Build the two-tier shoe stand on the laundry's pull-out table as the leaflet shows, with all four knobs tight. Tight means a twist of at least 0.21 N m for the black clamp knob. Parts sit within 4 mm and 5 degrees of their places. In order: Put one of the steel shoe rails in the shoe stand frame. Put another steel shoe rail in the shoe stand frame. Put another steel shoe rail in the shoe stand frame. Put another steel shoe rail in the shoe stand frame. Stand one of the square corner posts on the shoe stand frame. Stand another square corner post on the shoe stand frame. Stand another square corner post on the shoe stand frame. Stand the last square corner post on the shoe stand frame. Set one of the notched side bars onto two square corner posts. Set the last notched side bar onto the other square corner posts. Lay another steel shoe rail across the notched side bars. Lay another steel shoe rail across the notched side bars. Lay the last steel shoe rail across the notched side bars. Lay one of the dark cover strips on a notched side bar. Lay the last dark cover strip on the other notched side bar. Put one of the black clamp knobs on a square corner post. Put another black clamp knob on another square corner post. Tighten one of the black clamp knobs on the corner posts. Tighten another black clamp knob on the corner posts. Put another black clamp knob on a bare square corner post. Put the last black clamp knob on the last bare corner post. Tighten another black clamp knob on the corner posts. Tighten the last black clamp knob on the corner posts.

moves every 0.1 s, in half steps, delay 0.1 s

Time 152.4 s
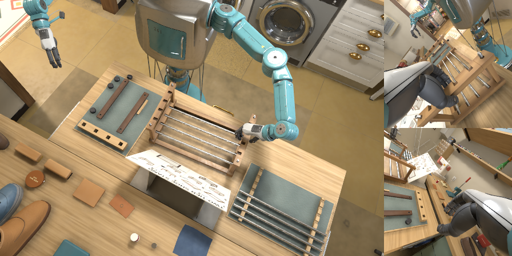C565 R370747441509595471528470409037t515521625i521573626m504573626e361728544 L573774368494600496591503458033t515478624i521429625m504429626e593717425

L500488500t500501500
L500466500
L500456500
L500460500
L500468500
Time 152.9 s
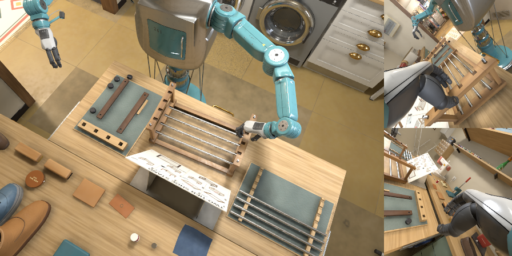C565 R370747441509595471528470409037t515521625i521573626m504573626e361728544 L573767368494600496591503458036t515479624i521428625m504427625e593715425

L500472500
L500480500
hold
L500498500
hold
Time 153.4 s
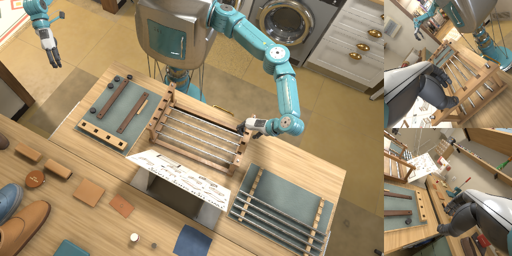C565 R370747441509595471528470409037t515521625i521573626m504573626e361728544 L574762368494600496591503458036t515479624i521428625m504427625e593713425

hold
B500501500
B498505499
B496512497
B493520496
B491528494
B488536493
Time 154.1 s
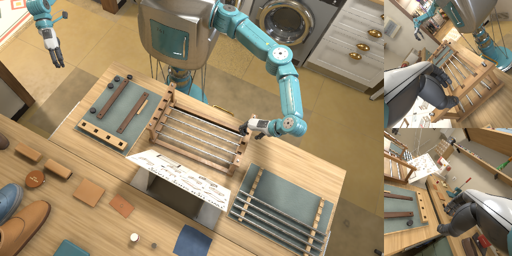C565 R375747442509595471527470409037t515521625i521573626m504573626e370728545 L579762367495600496590503457036t515479624i521428625m504427625e601713424

B486542491
B484548490
B483553489
B481557488
B480561487
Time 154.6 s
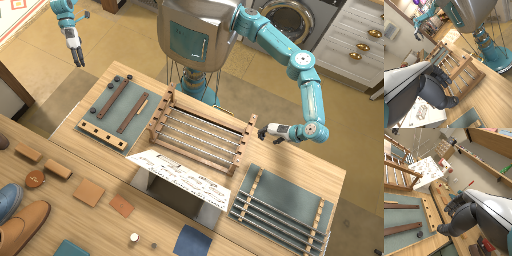C565 R397747444508595471524470408037t515521625i521573626m504573626e393728547 L597762362494600496589503454036t515479624i521428625m504427625e619713418

B480564487
B479565486
B479565486
B479565486
B479564487
